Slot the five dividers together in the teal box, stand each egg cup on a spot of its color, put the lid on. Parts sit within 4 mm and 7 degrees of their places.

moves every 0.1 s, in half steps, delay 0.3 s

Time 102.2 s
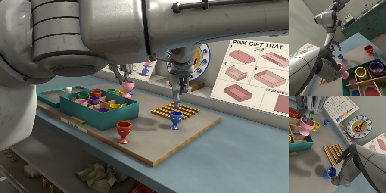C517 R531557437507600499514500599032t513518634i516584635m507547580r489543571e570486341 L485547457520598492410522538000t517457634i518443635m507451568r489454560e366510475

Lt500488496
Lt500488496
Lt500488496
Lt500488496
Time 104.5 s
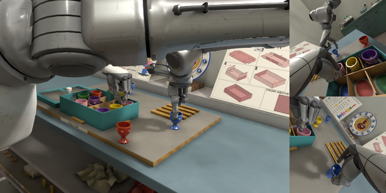C517 R532567437508600498514500599029t513519634i516583635m507547580r489543571e570490343 L486566455523597491411525539000t517457634i518442636m507451568r489454560e365523473

Rt500501500i500499500m501500500r500499500 Lt500503500i500498499
Rt501503500i500497500 Lt499506500i499494499m500501503r500501503
Rt501503501i500497501m500500501r500500501 Lt499507500m500501505r500502506
Rt501504500i500496500 Lt499506500i499496501m500501508r500502508
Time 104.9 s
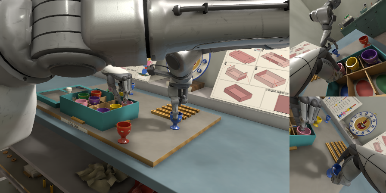C517 R532567437508600498514500599027t514521634i516580635m506547580r489544571e570490343 L486566455523597491411525539000t517458634i517441636m507451567r489454560e365523473

Rt500501500i500498500 Lt499506501m500500505r500502507
Rt500506499i500494499m500500498r500500498 Lt499506501m500499504r500501505
Rt501511497i501489497m500500496r500500497 Lt499506501m500500502
Rt501513497i502488497r500500497 Lt499506501m500500502
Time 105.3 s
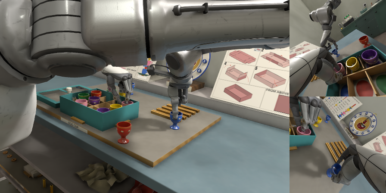C517 R532567437508600499514500599022t514524634i516577636m507547580r489543571e570490343 L486566455523597491411525539002t517462633i517435635m507453573r489456566e365523473

R497496499t501514497i502487497m500500497r500500497 L497496499t499506502m500500502
R497484499t501514497m500500497r500500497 L497484499t499507502m500500502
R497468499t501514497m500500497r500500497 L496468500
R498450496t501514497m500500497r500500497 L496444502t500499500m500500502
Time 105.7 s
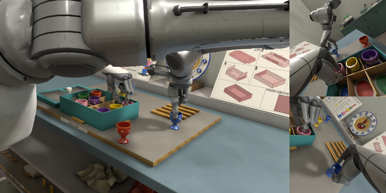C517 R532567437508600498514500599020t514525634i517576635m507547577r489543569e570490343 L486566455523597491411525539003t516463633i517435636m507452577r489457571e365523473

R496434497t501513497m500500497r500501497 L499432512500496500500i500499500m500501501
R488422503500498500500t501513497m500500497r500501497e495466498 L502448543502486504500t501497499r500500501
R476422509500496500500t501513497m500500497r500501497 L508472578503476507500
R449446524500490500500t501513498m500501497r500501498 L508492598502470510500t500499500
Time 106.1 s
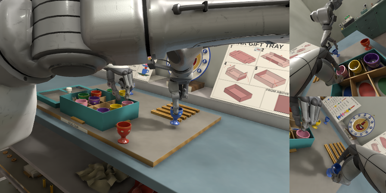C517 R532561437508600498515500599020t514525634i517576635m507547573r489544565e570488342 L486560456523597491411525538009t515469635i517435636m507452579r489457571e365519474

R428474534500484500500t501513498i501487497 L509500600502470510500e523476502
R417490539500480500500t501513497r500502499 L509502600503470512500
R414496538500480500500t501513497m500501499 L509500600503468512500
R413498536500480500500t501513497 L509500600502468510500
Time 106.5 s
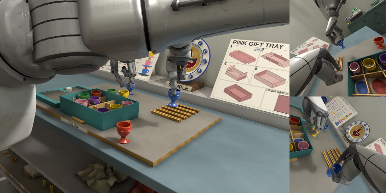C517 R526547440508600499511500599020t514525634i517576635m507547569r489545561e569482344 L487553471520598495405520524006t516466634i517434636m507453580r489457572e366513475

R411498537501480502500t501513497 L507502600502468510500
R411498537501480502500t501513497 L508502602502468510500
R413498536500480500500t501513497 L510502601501468511500
R416498537500482500500t501513497 L510500601501468511500e572484488
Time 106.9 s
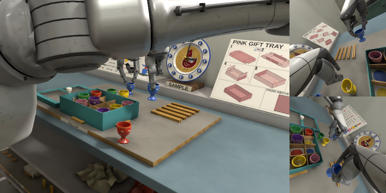C517 R509546448508600500496500600021t514525634i517576635m507549568r489547560e566485361 L489553493512599499401512503006t516465635i517434636m507453580r489457572e373508475

R418498536503482501500t501513497 L509502600501470511500e582486481
R427504532503484501500t501513497 L509508589500472509500e588494476
R440510524500486500500t501513497 L506518570501478506500e586500475
R466514512500492500500t501513497e483512530 L503524540502486504500e559510479
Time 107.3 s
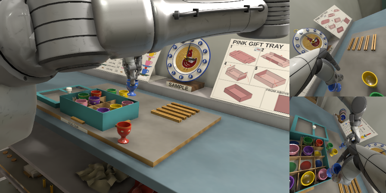C517 R490546457508600500481501598021t514525634i517576635m507549567r489547560e560487379 L491554515504600500402503479006t516465635i517434636m507453580r489457572e385505474

R486516504t501513497e496508511 L501522515
R495510498t501513497 L496516502503498501500
R496506497t501513497
Rt501513497 L496500497
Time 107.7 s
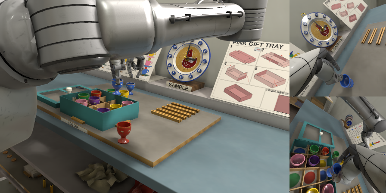C517 R478548462508600501472501596021t514525634i517576635m507549567r489547560e554490390 L493557530499600498406498465006t516465635i517434636m507453580r489457572e400505469

Rt501513497
Rt501513497
Rt501513497
Rt501513497
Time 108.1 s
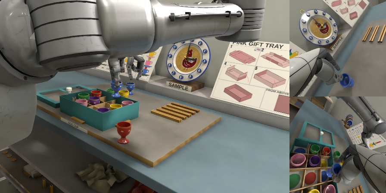C517 R478550463508600502472501596021t514525634i517576635m507549567r489547560e554490391 L493560531498600499407498463006t516465635i517434636m507453580r489457572e401506469

Rt501513497
Rt501513497
Rt501513497 L497496495
Rt501513497
Rt501513497
Rt501513497 L496498495
Rt501513497
R496506497504498498500t501513497 L496502497
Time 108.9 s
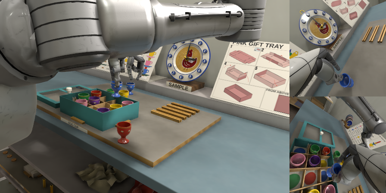C517 R478550463508600502472500596021t514525634i517576635m507549567r489547560e554490391 L493560531498600499407498463006t516465635i517434636m507453580r489457572e401506469

R496524491507498497500t501513497 L496508497
R495544489507498497500t501513497 L496516497502500499500
R497558495t501513497 L496524497
R496558497t500513497 L496524497
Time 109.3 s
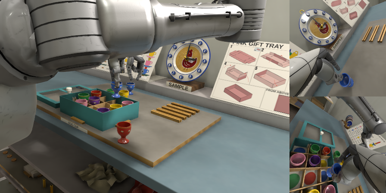C517 R478552462509600504471499596021t514525634i517576635m507549567r489547560e554491391 L493561531498600499407498463006t516465635i517434636m507453580r489457572e401506469

R497546499t500513497 L496518497
R497524499t500507499i500493499 L496510497t501496500i501504500
R498508496t500501500i500499500 L496506495t501494500i501506500
R498500496502498499500t500499500i500501500 Lt501494500i501506500
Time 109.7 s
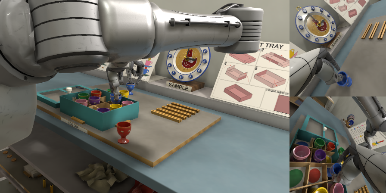C517 R477564462510599506471497596021t514525634i517576635m507549567r489547560e554497391 L493566531498600500407498463006t516465635i517434636m507453580r489457572e401509469

L496500497t501495500i500506500
Rt500499500i500501500 Lt501495500i500506500
hold
Rt499497500i500503500 L497498495t500495498i501506498r500500499
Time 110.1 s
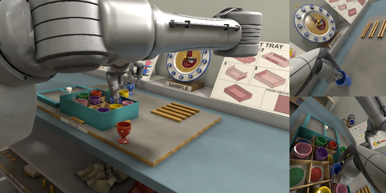C517 R478566462510599506470497595023t514524634i516577635m507549567r489547560e554499391 L493567531498600500407498463000t517460635i518439636m507453580r489457572e401510469

Lt501490496i502511496m500500497r500500497
R497498499m500499503r500499502 Lt501487494i502514494
Rm500498507r500498506 Lt501487495m500500496r500500497
R497488499m500498508r500497507 L496492497t501486495i502513495m500500497r500500497
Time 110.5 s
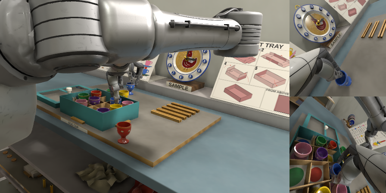C517 R478566462510599507470497595025t514522634i516579635m507549567r489547560e555499391 L493567531498600500407498463000t517458635i518442636m507453580r489457571e401510469

R496472497i500501500m500499508r500498507 L496482497t501490497i502509497m500500497r500500497
R497450495500502500500r500499505 L496466495t500494498i501506498m500500497r500500497
R500432491500508500500m500500504 L496452495t500494498m500500497r500499497
R502438481498516501500t500497500i500503500r500500502 L496440495
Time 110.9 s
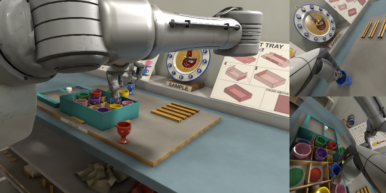C517 R478564462510599507470497595027t514520634i516581635m507547575r489544567e554499391 L493567531498600500407498463000t517457634i518443636m507453575r489457567e401510469

R505468469498528501500 L496432495t500493498i501507498m500499498r500499499
R508492461498536501500 L489432485t501491498i502508498r500499499
R507500459498538501500e498500505 L476442467500504500500t501490497i502510497m500499498r500499498e456466514
R507500459498538501500e496492506 L464460451500506500500t501489496i502511496m500499498
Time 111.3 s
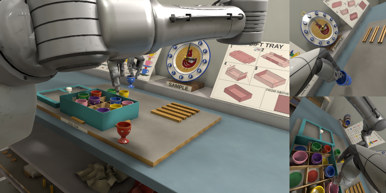C517 R478552459509599505478497598030t513519634i516583635m507547580r489543571e555492390 L493557531498600500407498463000t517458634i518443636m507453572r489456564e400506469

R506500457498538501500 L456480439498506501500t501488495i501512495r500499498
R506500457498538501500 L451494433497506499500t501486495i501513495m500500498
R507502459499538503500 L452500430497506499500t501486495i502513495
R509502458501540502500 L452500432498508501500t501486495
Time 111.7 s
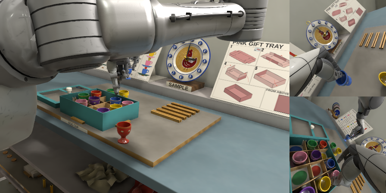C517 R481552450509600502507497600032t513517634i516584635m507547580r489543571e554490390 L488546523498600501406499466000t517458634i518443636m507451569r489455562e389498473

R511502457500540500500 L454500431498508501500t501487495
R508502456498538501500 L453500434498508501500t501487495
R506502457498538501500 L453500434498508501500t501487496e442498499
R509500458498538501500e486484518 L452498432498506501500t501487496e446494494
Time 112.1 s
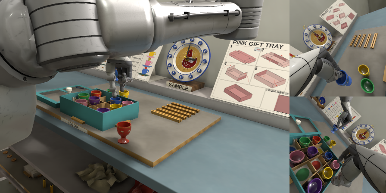C517 R483553441507600500535497594032t513517634i516584635m507547580r489543571e553489392 L478546509498600501404499470000t517457634i518443636m507452568r489454561e372498475

R509500458500538500500e477456517 L454500431498506501500t501487496e446496499
R508500456500538500500e479450516 L455500433497508499500t501486495
R508502456499538503500e476454514 L453500434497508499500t501487495
R511502457499540503500e476454511 L453498434498508501500t501487495
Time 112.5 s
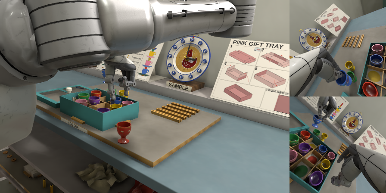C517 R485553432505600499560498580032t513517634i516584635m507547580r489543571e551488395 L468546495498600501403499475000t517457634i518443636m507452568r489454561e358497475

R511502457500540500500e477456513 L454500431498508501500t501487495
R510500456500538500500e470456512 L456500430498506501500t501487495
R508500456500538500500e474452510 L455500433498506501500t501487495
R508500456501538502500e474456506 L456500434498508501500t501487496
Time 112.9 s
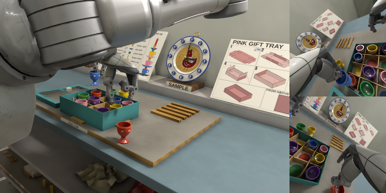C517 R487553423502600498580499559032t513517634i516584635m507547580r489543571e546478398 L458546481499600501402499480000t517457634i518443636m507452568r489454561e346497473

R510500456501540502500e475456503 L456498434498508501500t501487496
R511504457500538500500e482472504 L462504443498506501500t501487495
R509512463500534500500e491498509 L470512455498504501500t501486495
R506520471500526500500 L482518471t501487495
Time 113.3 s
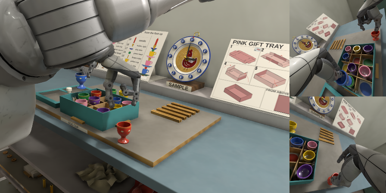C517 R489554414501600500594499535032t513517634i516584635m507547580r489543571e540468400 L449546467499600501401499485000t517457634i518443636m507452568r489454561e337496471

R503526483498514501500 L493516486499502503500t501487496
R501524493 L499512494t501489496i502511496r500499499
R501514497 L500506496t501493498i501507498
Lt501494498i501506498m500500501r500500501
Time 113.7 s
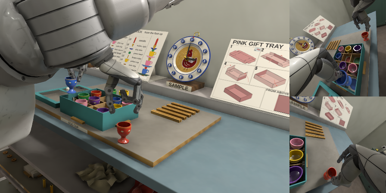C517 R491557407501600500599499513032t513517634i516584635m507547580r489543571e537466401 L443549459499600500401499488000t517457634i518443636m507452568r489454561e331498469

Lm500500502r500501502
Lm500500503r500501502
Lr500501502
hold
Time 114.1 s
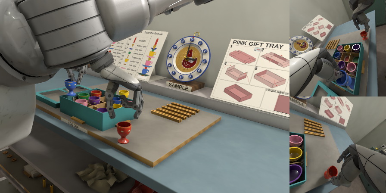C517 R491559407500600499599500512032t513517634i516584635m507547580r489543571e537469403 L443550458498600500401498488000t517458634i518443636m507452568r489453561e331499469

hold
L501500497
R503500496 L504500498
hold
hold
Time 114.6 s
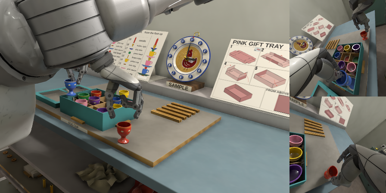C517 R491559407500600499599500512032t513517634i516584635m507547580r489543571e537469403 L443550458498600500401498488000t517458634i518443636m507452571r489455563e331499469

hold
R498506496502502499500 L500516500499500503500
R500516496 L501536502498500505500
R500524496 L501554502
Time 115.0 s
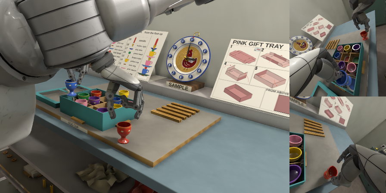C517 R492560407500600499599500512032t513517634i516584635m507547580r489543571e538469402 L443550458498600500401498488000t517458634i518443636m507452571r489455563e331499469

R501526497 L502562499501500502500
R501520497501500502500 L501552497
R498514496t500502500i500498500 L499536498t501495499i500505499
R498510496t500501500i500499500 L498518496t500498500i500502500
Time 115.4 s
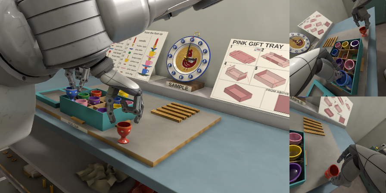C517 R492564407501600500599500511032t513517634i516584635m507547580r489543571e537472404 L443560459495600499401495488000t517458634i518443636m507452571r489455563e333503470

R499506498t500505500i500495500m500500499r500500499 Lt500501500i501500500
Rt500501500i500499500m500501500r499500500 Li501499500
R501500497i500499500r500500501 Li500498500
Rt500505499i500495499m500500499r500500499 Lt500500499
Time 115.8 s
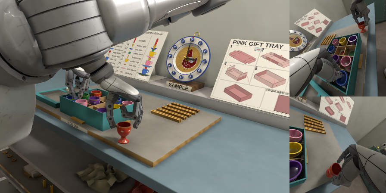C517 R492567407500600500599500511030t513519634i516583635m507547580r489543571e537475406 L443566459495600499401495489000t517459635i518443636m507452571r489455563e333510469

Rt500501500i500498500m500500501r501500500 Lt500502499i499492500
Rt501503500i500496500m500500501 Lt499505499i498487499m500501503r500501502
Rt501503501i500497501r500500501 Li498490499m500501506r500501505
Ri500496500 Lt500502501i499496500r500501506
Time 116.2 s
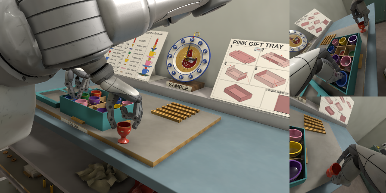C517 R492567407500600500599500511024t514522634i516579635m507547579r489543571e537475406 L443566459495600499401495488000t517461635i519444636m507452571r489455563e333510469

Rt500499500i500499500 Lt500499500i500501500m499500505r500501505
Rt500504499i500494499m500500499r500500499 Lt500498500
Rt501510498i501490498m500500496r500500497 Lr500500502
R499496498t501513497i502487497 L501496497i500501500m500500502r500500501
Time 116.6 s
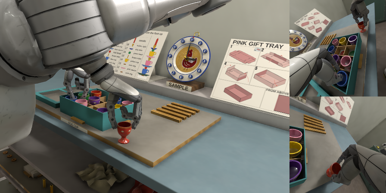C517 R492567406500600500599500511022t514524634i516577636m507547580r489543572e537475406 L443566459495600499401495488007t516465634i517433635m507453576r489456568e333510469

R499482498t501513497m500500496r500500497 L501486497
R499464498t501514497i501487497m500500497r500500497 L499474498
R499442498t501513498m500500497r500500497 L499458498
R499424498t501513498m500500497r500500497e506436462 L502446499500502500500t499503500i499497500
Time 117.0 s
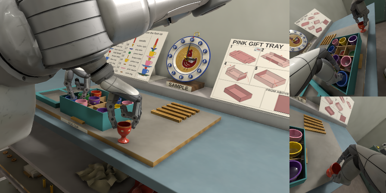C517 R492567407500600500599500511021t514524634i517575635m507547577r489544569e537475406 L443566459495600499401495488004t516464634i517435635m507453580r489456571e333510469

R495420509500490500500t501513497m500500497r500501497 L512446507500510500500t499506500i499494500
R488430521500480500500t501514497m500500497r500501497 L524458518500518500500t498509500i499491500
R482458533500472500500t501514497m500500497r500501497 L535476528499524498500t498510500i499489500
R481486540500466500500t501513497m500500497 L539492532499528498500t498511500i499488500
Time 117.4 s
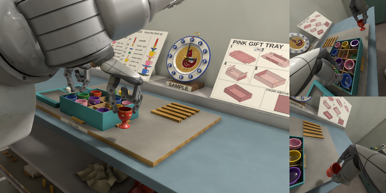C517 R492553407500600501599500512020t514524634i516575635m507547573r489544565e538465400 L444557459495600499401495490006t516465634i517434635m507453580r489457571e333504470

R480500542500464500500t501513497m500501498r500501498 L539500532499530498500t498510500i500489500
R479500541500464500500t501513497m500501498 L539500530501530497500
R478498539502464499500t501513497m500501499r500502499 L539498530501530497500
R478498539503464501500t501513497 L539498530502530499500e553500510
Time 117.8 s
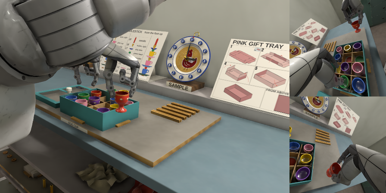C517 R488546413500600500595500531020t514525634i516575635m507547569r489545562e538458396 L450553465496600500400496506022t514476634i516422635m507453580r489457571e339499472

R479498541503464501500t500513497 L539500530502528499500
R479498541501462502500t500513497e504500494 L540502530501528497500
R479498541501462502500t500513497e504500494 L540500530499530498500
R479498541503464501500t500513497 L539500530499530498500
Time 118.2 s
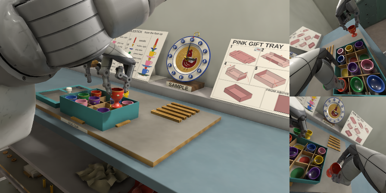C517 R483546424500600500582500558021t514525634i516575635m507549568r489547560e537458397 L460553473497600500405497531032t513482634i516416635m507453580r489457571e350499474

R479500541503464501500t500513497 L539500530501530497500
R477500541501464502500t500513497 L539500532501530497500
R477498541501464502500t500513497 L539500530502528499500
R479498541501464502500t500513497 L539500530500528500500
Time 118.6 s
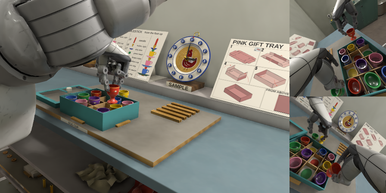C517 R479546433500600500562500578021t514525634i516575635m507549568r489547560e538457396 L469554480499600500414499551033t513483634i516416635m507453580r489457571e363501475

R478498539503464501500t500513497 L539500530500530500500
R479500541503464501500t500513497 L536502530501528497500
R479502536501466502500t500513497 L531510523502524499500
R484506532501472502500t500513497 L522520518502518499500
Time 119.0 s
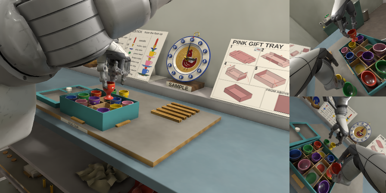C517 R474546443500600499539500592021t514525634i516575635m507549568r489547560e539459395 L477554487500600499428500569033t513483634i516416635m507453580r489457571e379504475

R489514519501482502500t500513497i502487497 L511522508
R494522507501492502500t500513497 L501518502
R496516500t500513497 L497510499500500500500
R497506499t500513498 L497504499
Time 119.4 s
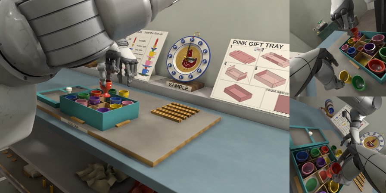C517 R471547450500600500519500598021t514525634i516575635m507549568r489547560e541462396 L484557492501600499439501580033t513483634i516416635m507453580r489457571e396506471

Rt500513498
Rt500513497
Rt500514497
Rt500513497
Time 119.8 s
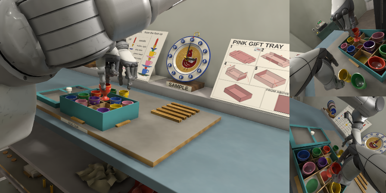C517 R470550451499600500515500599021t514524634i516575635m507549568r489547560e541464397 L484560493501600499440501580033t513483634i516416635m507453580r489457571e398508470

Rt500513497
Rt500513497
Rt500513497 L496498497
Rt500513497
Rt500513497 L496498497
Rt500513497 L496498497
Rt500513497
Rt500513497
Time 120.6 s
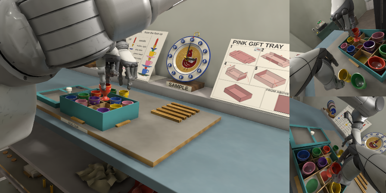C517 R470550451499600500515500599021t514525634i516575635m507549568r489547560e541464397 L484560492501600499440501580033t513483634i516416635m507453580r489457571e398508470

R497508499t499513497 L496502497503500501500
R496526500499498498500t499513497e492512515 L496508495
R496546502t499513497 L496516495e508506498
R496560502t499513497 L496522497e507504497
R499558498t499513497 L496522497e510512498
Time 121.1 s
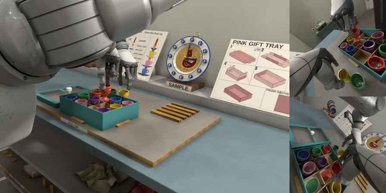C517 R470551451499600500515500599021t514525634i516575635m507549568r489547560e541465397 L484560492500600500440501580033t513483634i516416635m507453580r489457571e397508470

R498544496t499513497 L496516497503502501500
R499526498t500507499i501493499 L498510496t501496500i500503500
Rt500501500i500499500 L498506496500500500500i500502500
Rt500499500i500501500 Lt501492499i501506500m500500498r500500499
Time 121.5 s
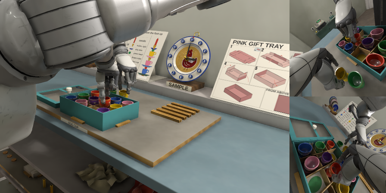C517 R470563452500600499514501599021t514525634i516575635m507549568r489547560e540471402 L483565492500600500440500580033t513483634i516416635m507453580r489457571e397509470

L499500498t500499500i500502500m500501500r500500501
Rt500499500i500501500 Lt500499500i500502500m500500501r500500501
Rt500499500i500501500 Lt500495499i500506499m500500499r500500499
Rt499496500i500504500 Lt501489498i501511498m500500496r500500497
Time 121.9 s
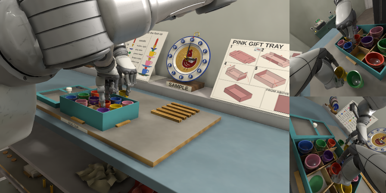C517 R470566451500600500514500599023t514523634i516577636m507549568r489547560e540474403 L483567492500600500441500580025t514477634i517420635m507453579r489457571e397510470

Ri500503500 L496498497t501488498i501512498r500500497
R496496497t500498500i500503500m500499504r500499503 L496494497t501488498i501511498m500500497r500500497
R496486497m500499506r500497506 L496480497t501488498i501511498m500500497r500500497
R497474499m500500506r500497507 L498462496t501488498m500500497r500500497
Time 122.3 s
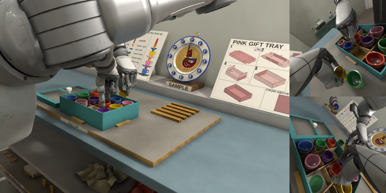C517 R470566452500600500514500599027t514520634i516580636m507549568r489547560e540474403 L484567492499600500441500580021t514475634i517422635m507453577r489456569e398510470

R499460498m500500507r500498507 L498438496t501488498m500500497r500500497
R503448496m500500506 L496420497500498500500t501488498m500500497r500499497
R517442490m500499505r500500503 L490418489500490500500t500488498i501512498m500500497r500499497e476456511
R535444479 L483432477500478500500t500488497m500500497r500499497e452462516
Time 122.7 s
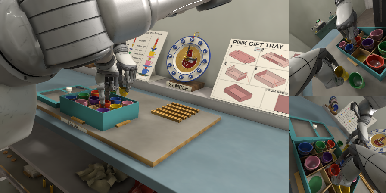C517 R470564452500600500514500599029t513519634i516582636m507548573r489544566e540472402 L483563492499600500441499580021t514475634i517423635m507453574r489456566e397509470

R552458469 L476458472500470500500t500488497m500499497
R566472462 L473484466500466500500t500488498r500499498
R573478462 L472498464499464498500t500489498m500498499
R573480463 L472500464499462498500t500488498r499498499
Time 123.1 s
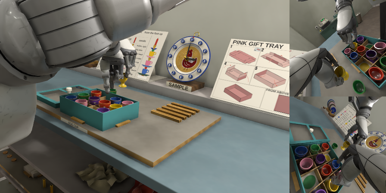C517 R476551449500600500514500599028t513519634i516582636m507547580r489544571e544465394 L481546489499600501432499573021t514474634i517422635m507453569r489455562e390500472

R571480462499500498500e539494409 L472500464499462498500t500488497
R571480462 L472500464498464501500t500488497r500499500e443480500
R571478462 L470498465498464501500t500488497
R569480463 L472498464500464500500t500488498
